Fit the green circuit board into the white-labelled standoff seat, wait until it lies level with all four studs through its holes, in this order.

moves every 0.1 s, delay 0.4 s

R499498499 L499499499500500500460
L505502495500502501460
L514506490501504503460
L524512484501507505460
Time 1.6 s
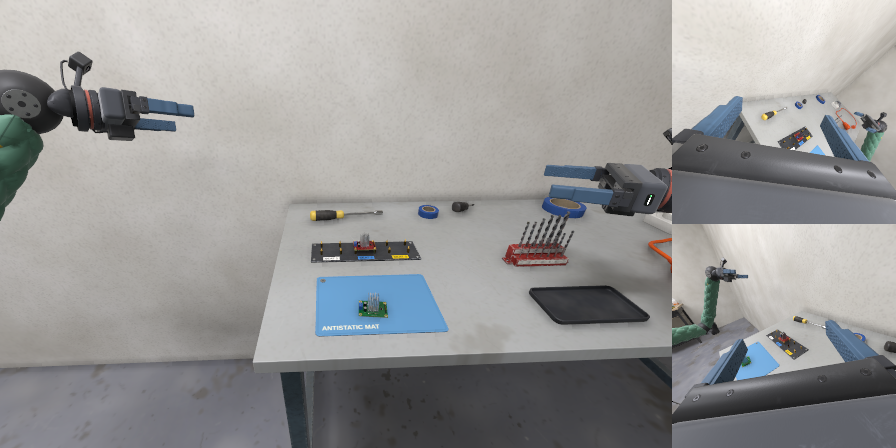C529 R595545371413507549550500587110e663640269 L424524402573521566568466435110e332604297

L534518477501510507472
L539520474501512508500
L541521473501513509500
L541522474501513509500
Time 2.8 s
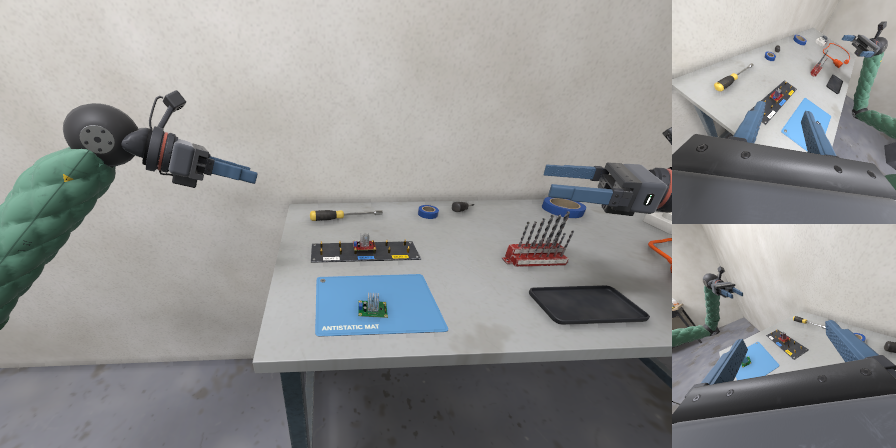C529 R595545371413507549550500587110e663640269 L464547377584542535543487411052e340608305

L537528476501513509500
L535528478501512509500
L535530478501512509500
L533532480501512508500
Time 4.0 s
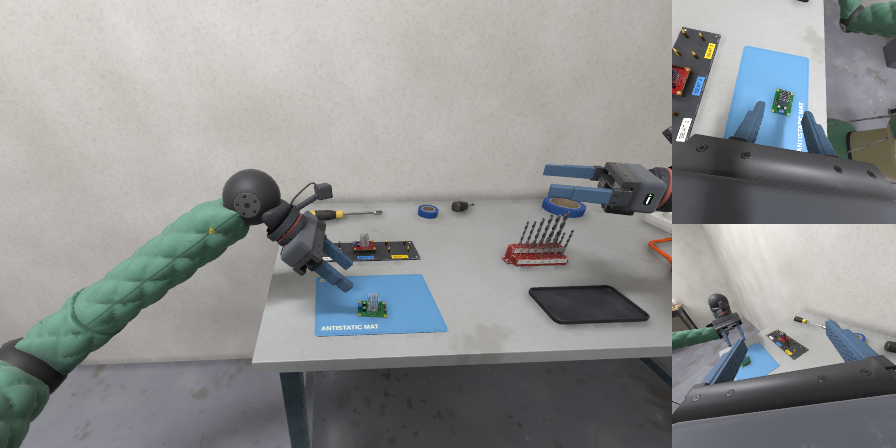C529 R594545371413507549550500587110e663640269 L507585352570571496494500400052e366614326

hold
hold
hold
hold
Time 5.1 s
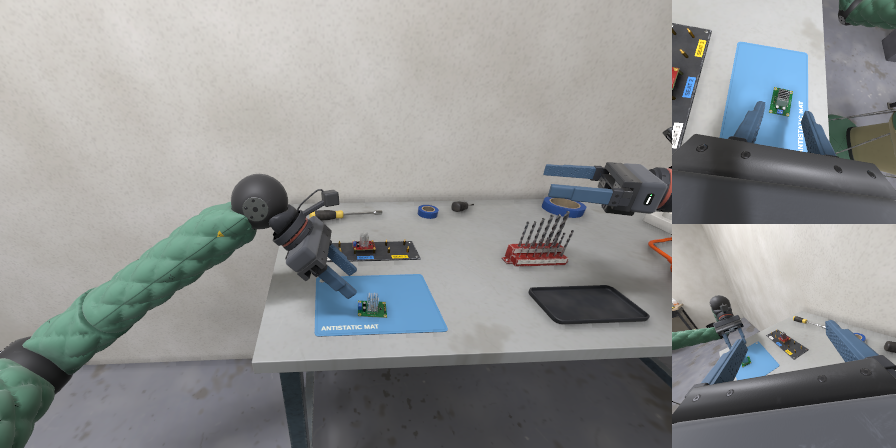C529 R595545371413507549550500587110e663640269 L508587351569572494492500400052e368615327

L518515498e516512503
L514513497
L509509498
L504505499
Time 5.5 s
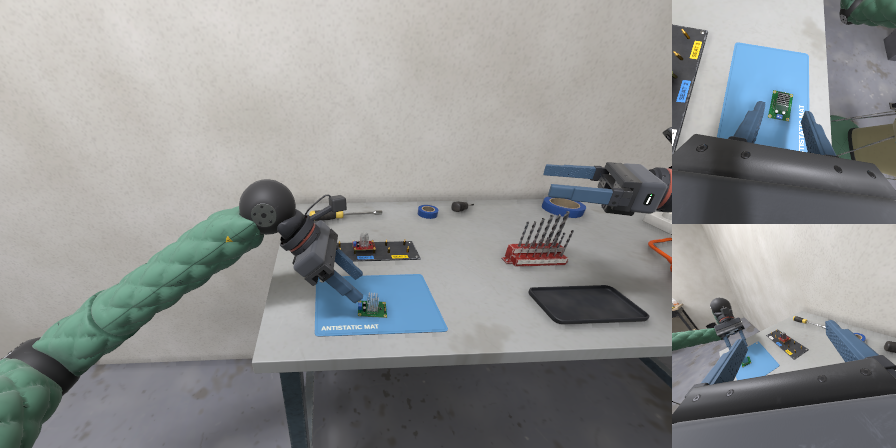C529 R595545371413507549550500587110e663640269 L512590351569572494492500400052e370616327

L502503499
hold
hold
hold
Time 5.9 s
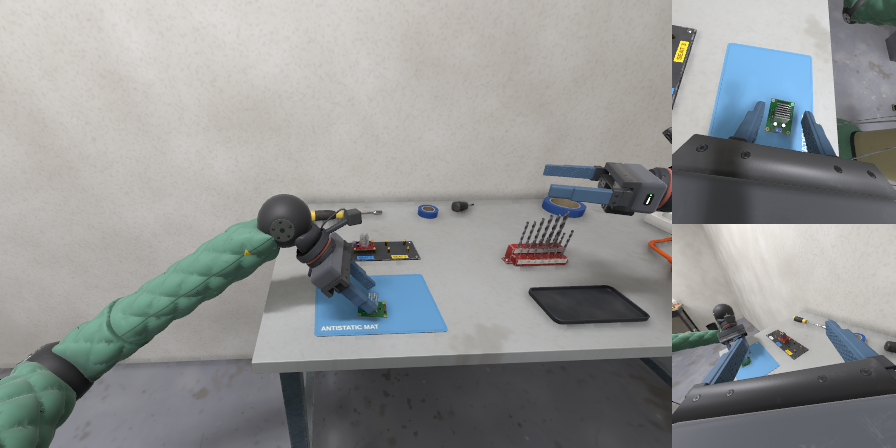C529 R594545371413507549550500587110e663640269 L518596351569572494492500400052e375620328

L499498499500500501460
L499498499500500501460
L499499499500500500460
L499499499500500499472
hold
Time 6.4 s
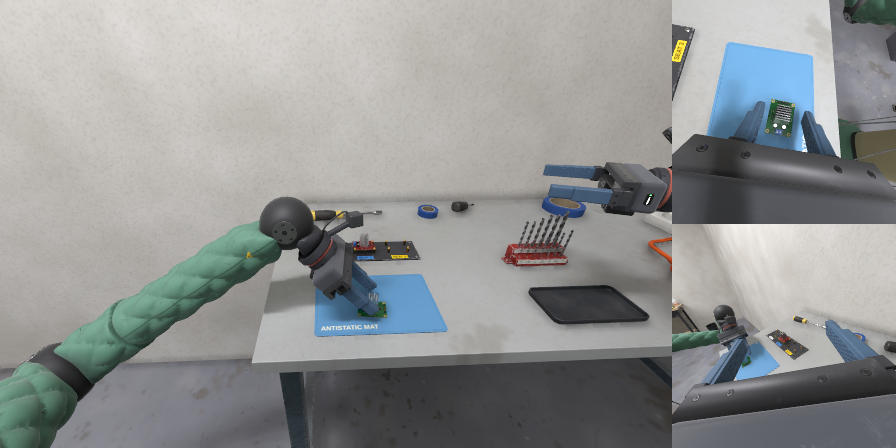C529 R594545371413507549550500587110e663640269 L518597351569572494492500400050e375620328

hold
hold
hold
L499490500501499501500
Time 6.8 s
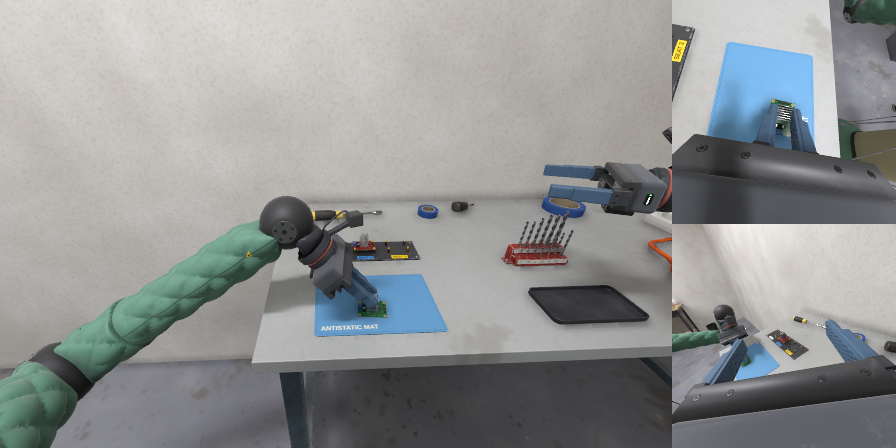C529 R594545371413507549550500587110e663640269 L518597351569572494492500400019e375621328

L497481504501498501500
L491474515500497500500
L484474527500497499500
L480481535500497499500
L477489540500496500500
L477497541500496500500
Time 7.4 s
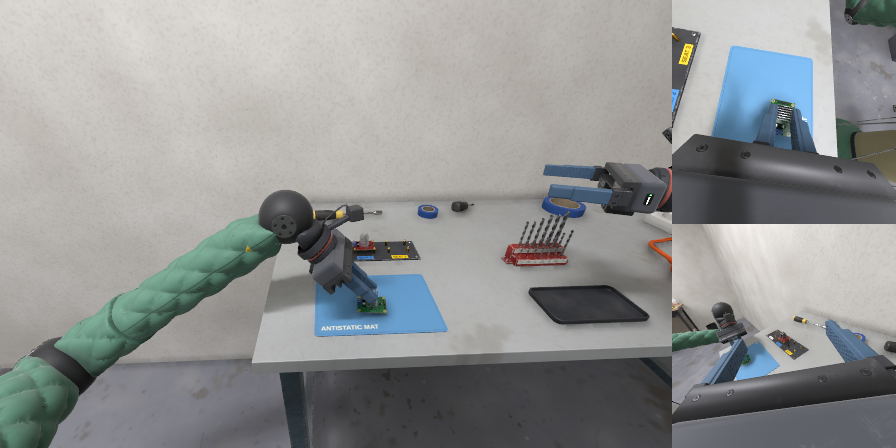C529 R595545371413507549550500587110e663640269 L518593352568573496493501400019e375618330

L478501540501496500500
L481503533501497500500
L485503525500498500500
L490502516500498500500
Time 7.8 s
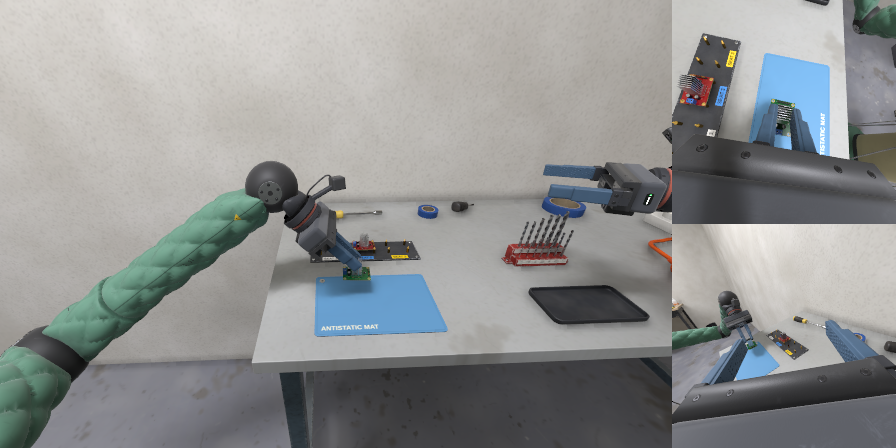C529 R594545371413507549550500587110e663640269 L510585366569572499498500400019e372612331

L494501509
L497499504
hold
L499499500
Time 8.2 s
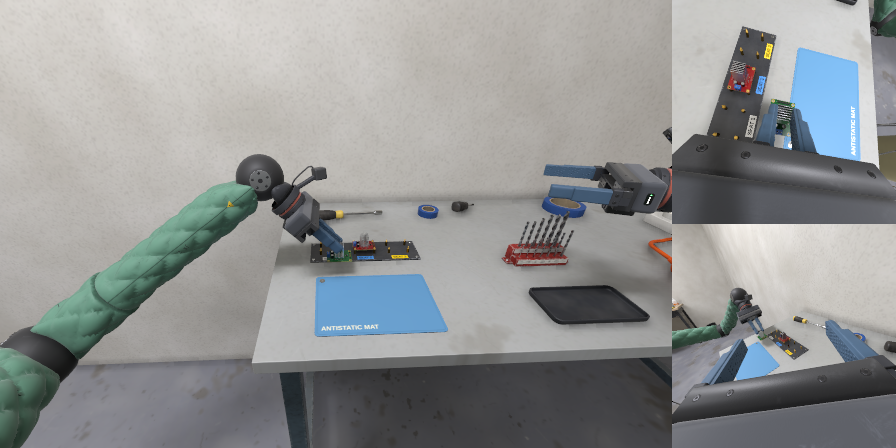C529 R595545371413507549550500587110e663640269 L502587382569572502503500400019e369611329

hold
hold
hold
hold
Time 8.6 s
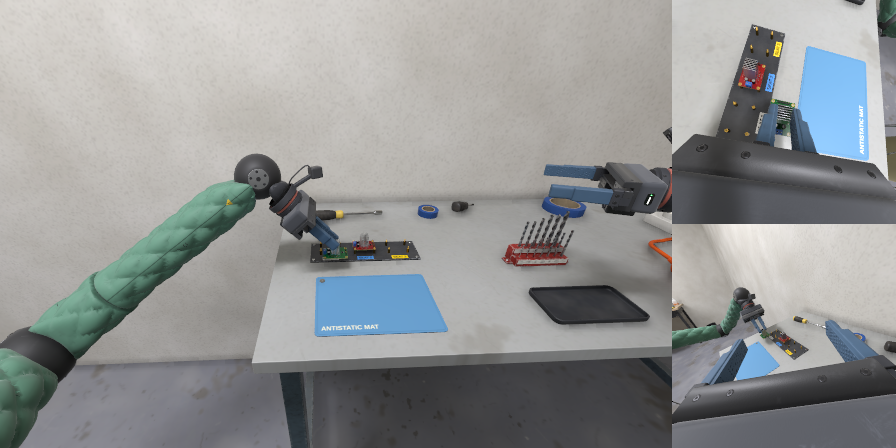C529 R595545371413507549550500587110e663640269 L501587384569572503504500400019e368611329

L497499511
L494500523
L493502530500499500500
L493503531
L494505523
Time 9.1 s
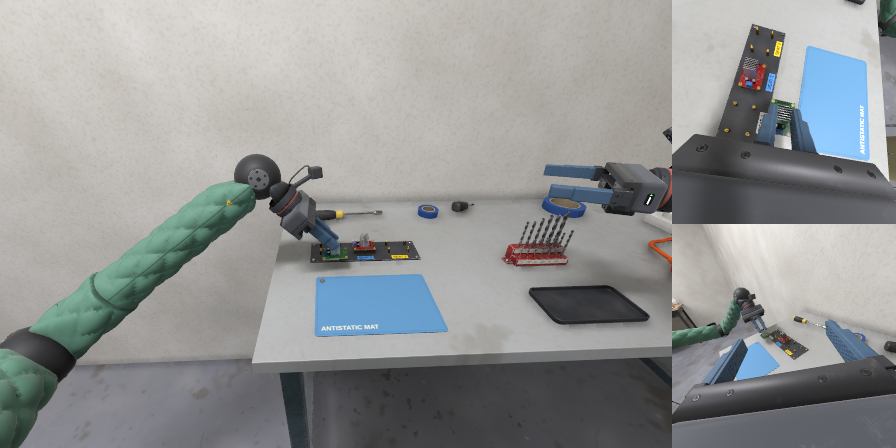C529 R595545371413507549550500587110e663640269 L500588385569572503503500400019e368611329

L496506513
L498505505
L499503501
L499501499
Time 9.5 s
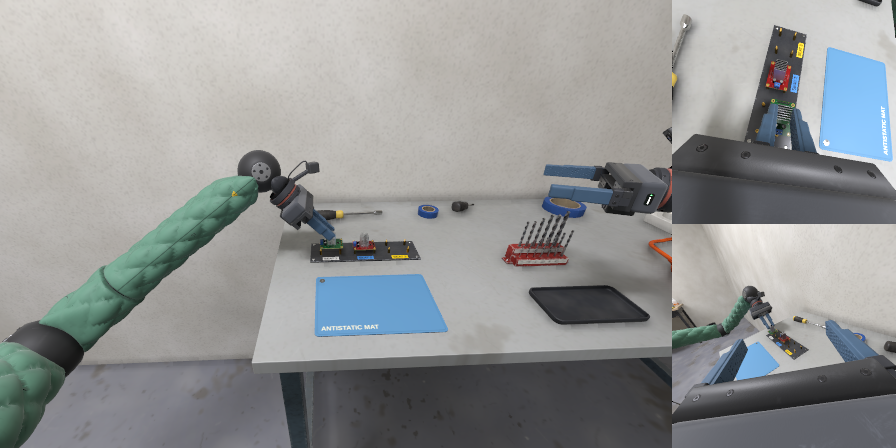C529 R595545371413507549550500587110e663640269 L498589398569572503504500400019e371610331

L499500498
L500500498
hold
L499500499500500499500
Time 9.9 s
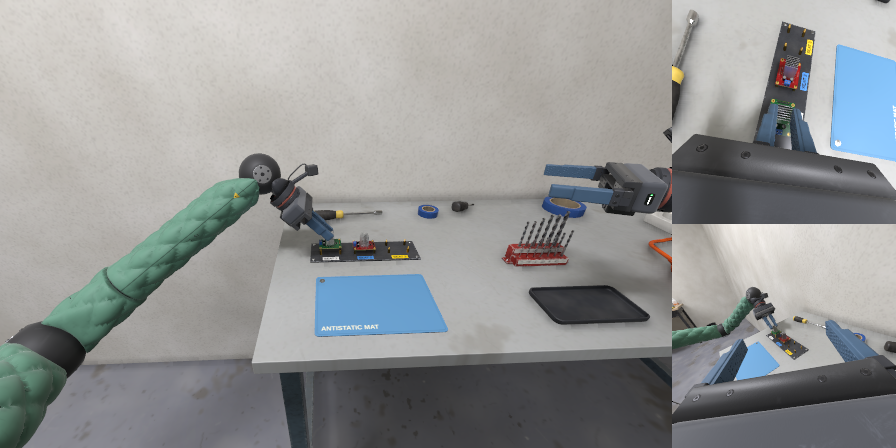C529 R595545371413507549550500587110e663640269 L497592401569573503504500400019e371610331

hold
L499500498500500500500
hold
hold
L500499498
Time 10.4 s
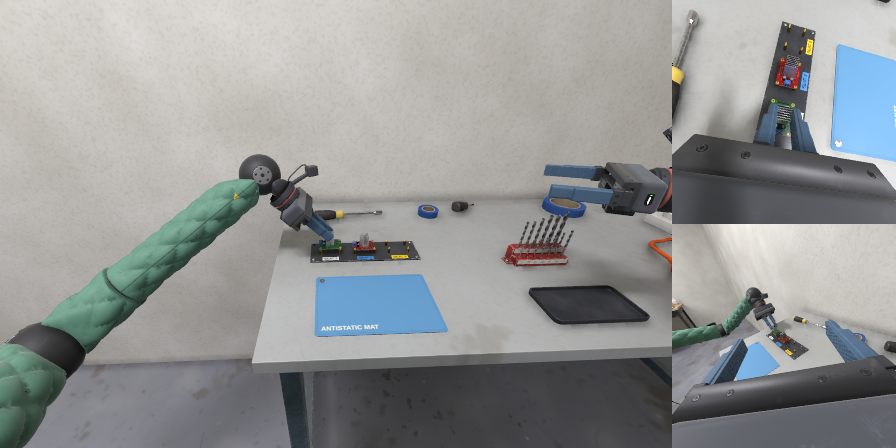C529 R595545371413507549550500587110e663640269 L497592401570572503504500400019e371611330

hold
hold
hold
L500500498
L499501498
L499502498
L499504498
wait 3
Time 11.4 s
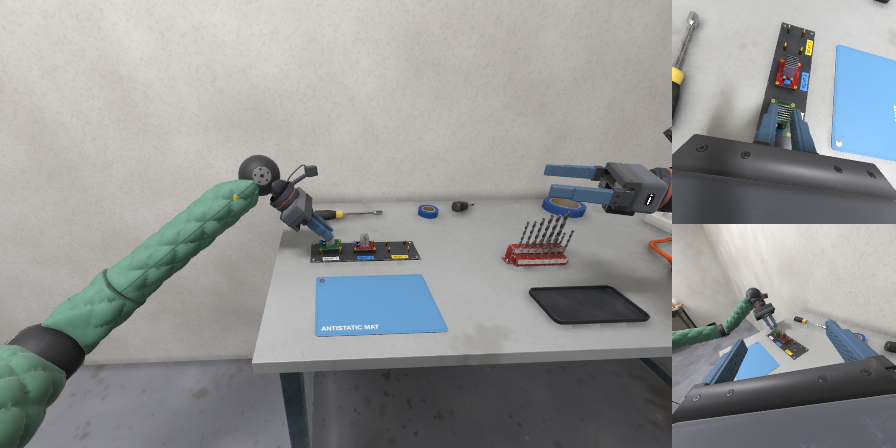C529 R595545371413507549550500587110e663640269 L497592400570572504504501400019e371611330

L499499498
L499499498500499500525
hold
hold
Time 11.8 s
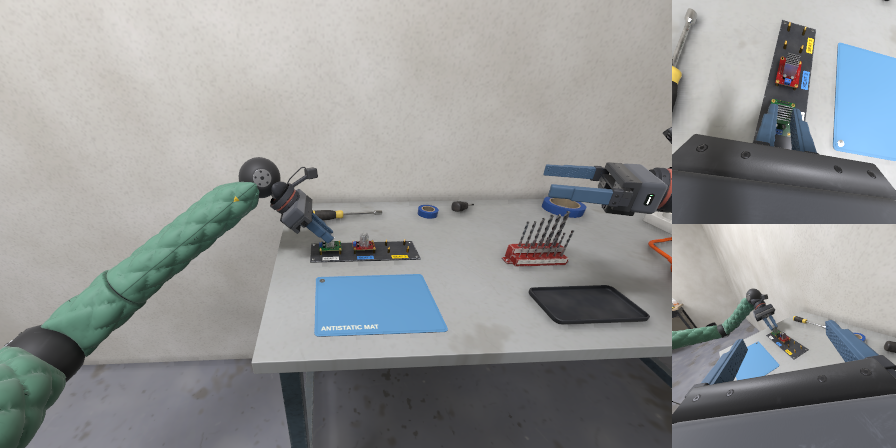C529 R595545371413507549550500587110e663640269 L497593401569572503504501400019e371612330

hold
hold
hold
hold
hold
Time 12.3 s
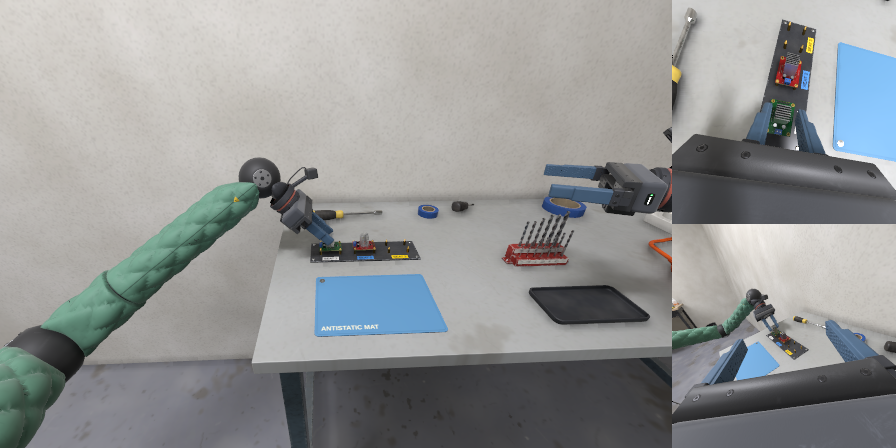C529 R595545371413507549550500587110e663640269 L497593400569572504504501400043e371612330

L490487499e501498502
L481474498
L473463498
L469458498
L472464498
L479472498
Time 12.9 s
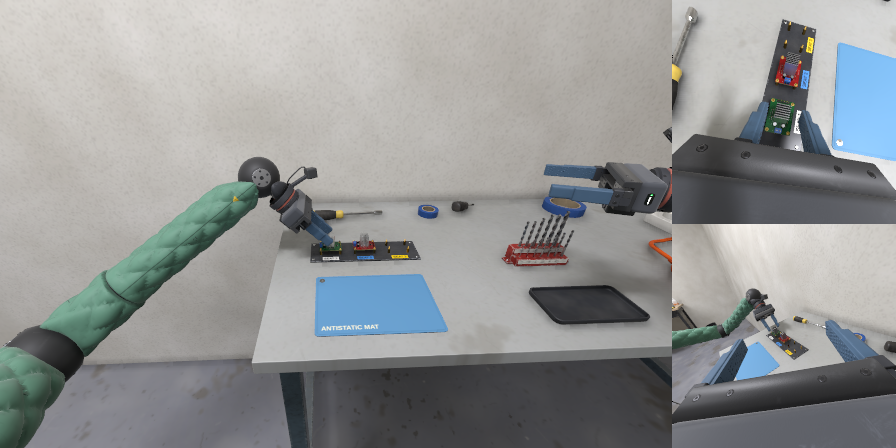C529 R595545371413507549550500587110e663640269 L495590400569572504505501400044e369610330

L489484498
L496493499
hold
hold
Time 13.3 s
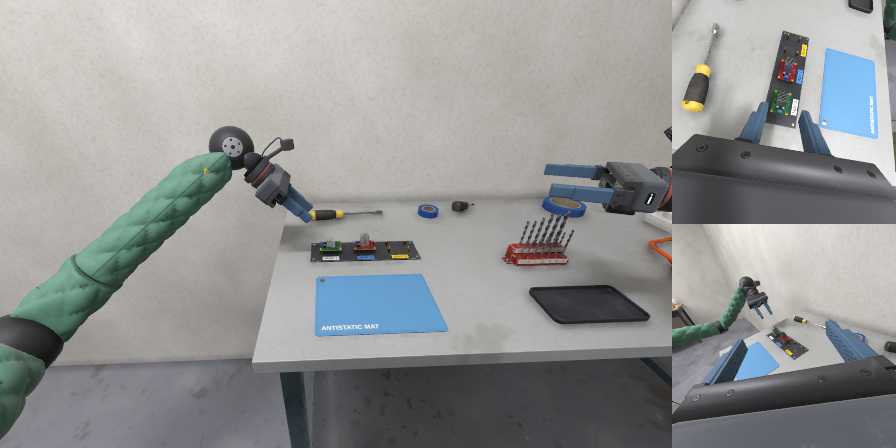C530 R594545369413507549549500587110e663640268 L483576398569572505506501400044e364604326

hold
hold
hold
hold
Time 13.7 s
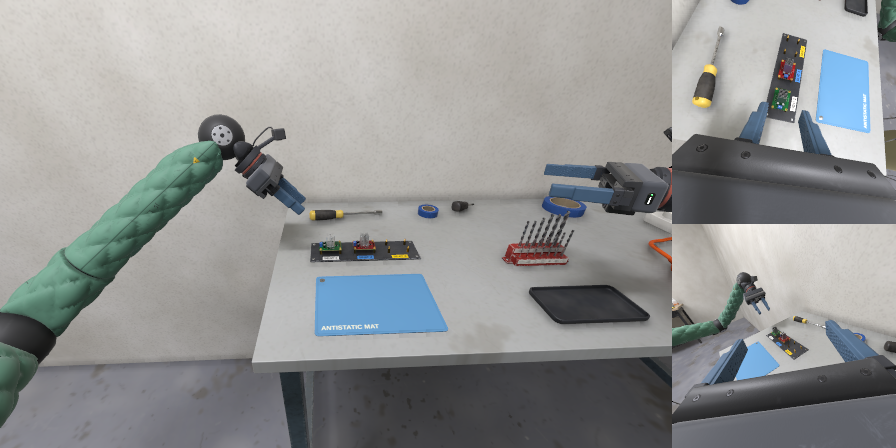C530 R594545369413507549549500587110e663640268 L480573398569572504506501400044e362602326

hold
hold
hold
hold
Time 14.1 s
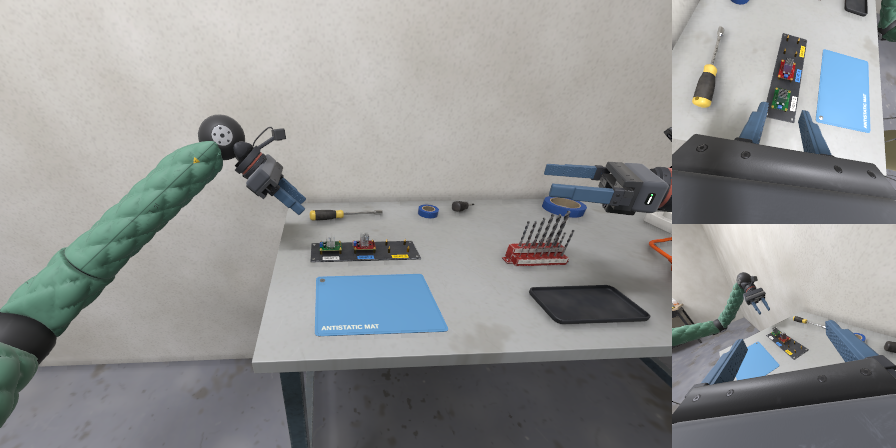C530 R594545369413507549549500587110e663640268 L481573397569572504505501400044e362602326

hold
hold
hold
hold
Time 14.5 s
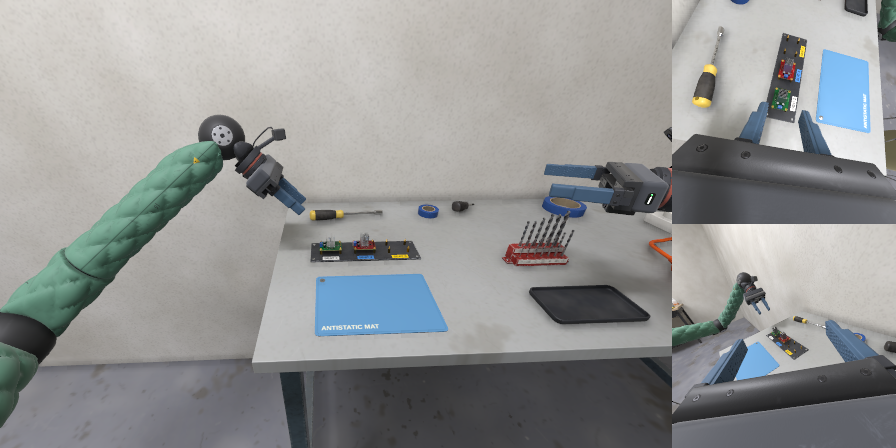C530 R594545369413507549549500587110e663640268 L481573397569572504505501400044e362602326

hold
hold
hold
hold
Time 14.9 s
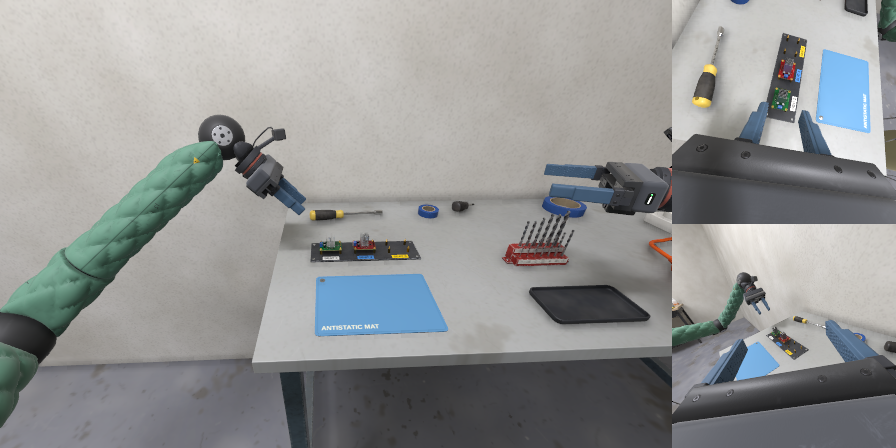C530 R594545369413507549549500587110e663640268 L481573397569572504505501400044e362602326

hold
hold
hold
hold
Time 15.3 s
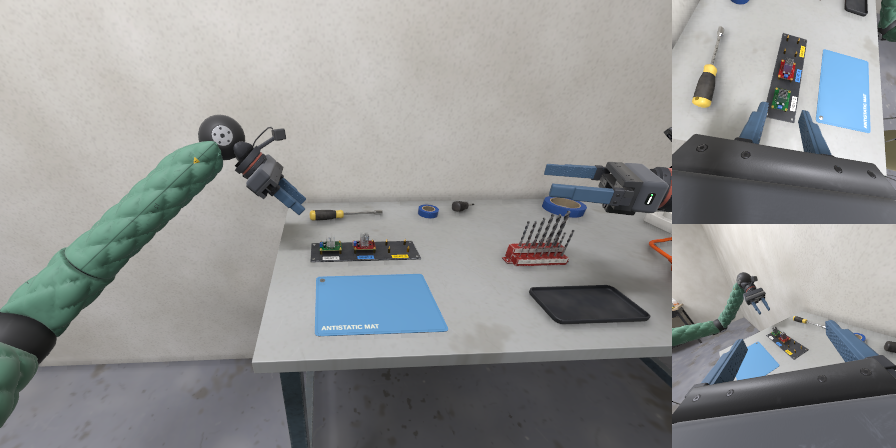C530 R594545369413507549549500587110e663640268 L481573397569572504505501400044e362602326

hold
hold
hold
hold
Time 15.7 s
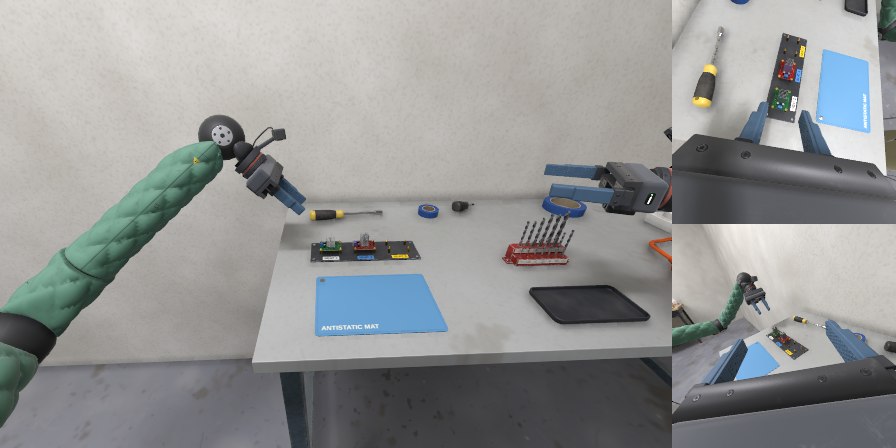C530 R594545369413507549549500587110e663640268 L481573397569572504505501400044e362602326

hold
hold
hold
hold
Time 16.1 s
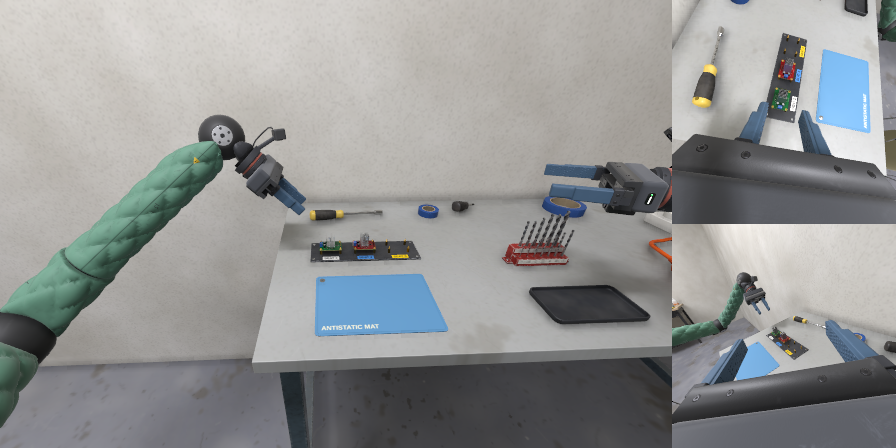C530 R594545369413507549549500587110e663640268 L481573397569572504505501400044e362602326

done
